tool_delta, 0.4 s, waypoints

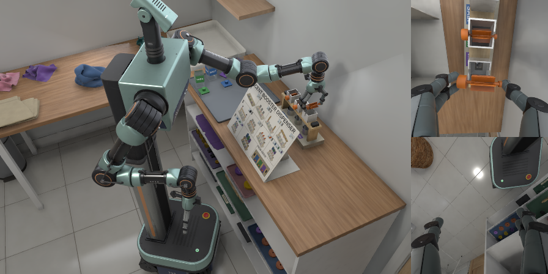R -131 1276 804, -2 99 -11, 30 11 95, 126, tips 0 -75 146, 12 74 147, -12 74 147. L 447 1096 1284, 2 100 -1, 94 -2 33, 74, tips 0 47 146, 12 -44 147, -12 -44 147. Base. Camera 1315, -4 71 71, 100 6 0

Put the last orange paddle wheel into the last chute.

R501501499500500500500i500500500m500500500 L506494504503502500485t500491500i500507500m500507500
